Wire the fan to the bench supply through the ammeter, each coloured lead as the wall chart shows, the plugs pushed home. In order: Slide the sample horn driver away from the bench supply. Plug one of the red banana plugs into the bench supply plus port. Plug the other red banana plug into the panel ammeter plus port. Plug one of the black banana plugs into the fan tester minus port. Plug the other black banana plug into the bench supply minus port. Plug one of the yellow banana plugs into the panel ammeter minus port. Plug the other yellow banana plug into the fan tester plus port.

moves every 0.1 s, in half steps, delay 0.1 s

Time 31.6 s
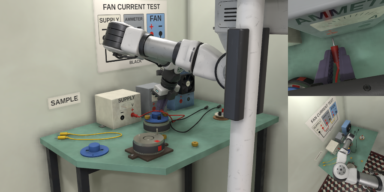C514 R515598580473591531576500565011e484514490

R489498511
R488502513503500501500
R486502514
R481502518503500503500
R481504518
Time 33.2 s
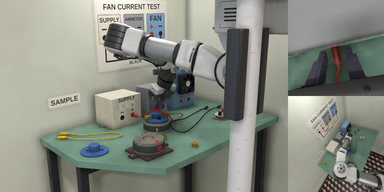C514 R512597583472591532576500565030e484515491

R516474496500504500500
R529454493500508500500
R544456502503520501500
R553474516503532503500
R558490527503538503500
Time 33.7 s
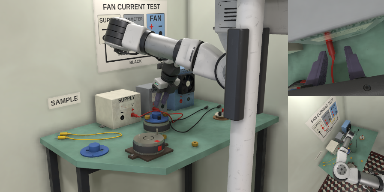C514 R519590583475590536582500557030e485510491

R559496530505538502500
R559498530505538502500
R558498529505538502500
R559500530507538502500
R558500529507538502500
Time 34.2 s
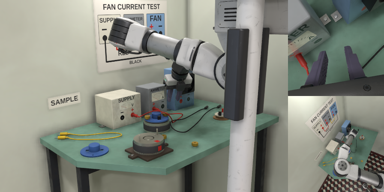C514 R535589591487588546597501525030e488512496

R558500529506538500500
R558500529506536500500
R560500528506536500500
R560502528506538500500e511522522
R560502528506538498500e511526522
